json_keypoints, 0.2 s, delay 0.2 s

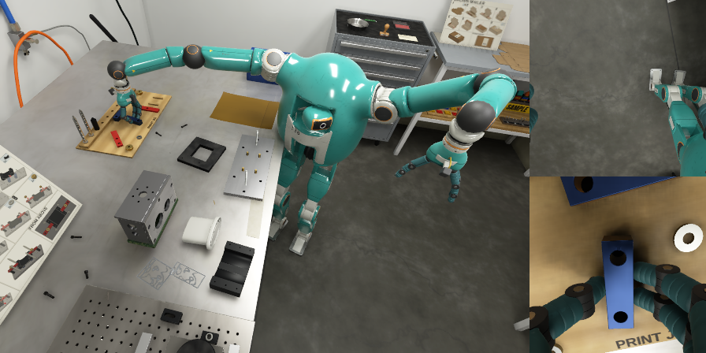R 402 -726 930, 0 0 -100, -99 -16 0, 17, tips 0 -16 146, 12 18 146, -12 18 147. L 352 435 1193, 0 1 -100, 0 -100 -1, 126, tips 0 75 145, 12 -74 147, -12 -74 147. Base. Camera 1074 267 1804, -60 -28 -75, -50 86 8
{"right": {"points": [401.8, -725.4, 1050.1, 420.2, -722.9, 930.1, 383.8, -728.6, 930.1], "thumb": [0.0, -16.0, 145.6], "index": [11.5, 18.2, 146.4], "middle": [-11.5, 17.8, 146.6]}, "left": {"points": [351.6, 434.8, 1312.9, 352.2, 362.3, 1192.5, 352.1, 508.4, 1193.3], "thumb": [0.0, 75.1, 145.4], "index": [11.5, -74.1, 146.5], "middle": [-11.5, -74.1, 146.5]}, "base": [0.0, 0.0, 0.000]}

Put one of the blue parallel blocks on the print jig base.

{"right": {"points": [401.9, -725.9, 1079.0, 413.3, -724.5, 959.1, 391.4, -727.9, 959.0], "thumb": [0.0, -3.1, 140.6], "index": [11.5, 8.8, 143.4], "middle": [-11.5, 7.0, 143.2]}, "left": {"points": [351.5, 434.8, 1312.9, 352.1, 362.4, 1192.6, 352.0, 508.5, 1193.3]}}
